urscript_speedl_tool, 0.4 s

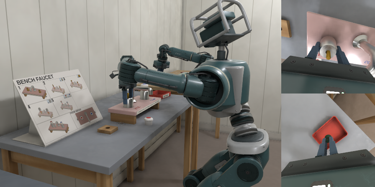R 135 282 1953, -13 97 22, 87 1 49, 9. L -67 331 1402, 1 100 0, 44 0 90, 51. Base. Camera 434, 0 20 98, 100 0 0

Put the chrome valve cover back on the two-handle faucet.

speedl(in_tool([0.000, 0.000, 0.000, 0.00, 0.00, 0.00]), a=5) # right
rq_move(254) # right
speedl(in_tool([0.000, 0.000, 0.000, 0.00, 0.00, 0.00]), a=5) # left
rq_move(92) # left
set_base([0.000, 0.000, 0.000])
